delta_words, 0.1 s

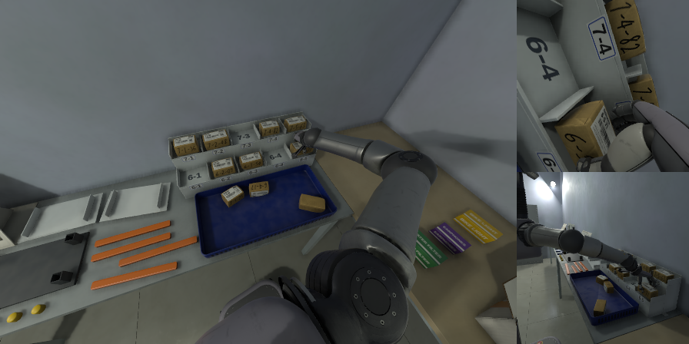R 199 566 589, 28 94 20, -37 -9 93, 47, tips 12 9 104, 18 68 105, 3 68 105, -10 69 102. Base. Head -29 52. Camera 684, 0 79 61, 100 0 0

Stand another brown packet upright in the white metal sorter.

R down 9 away 1 tipaway 0 close 2t500499500i500501500m500501500r500501500 B500500500
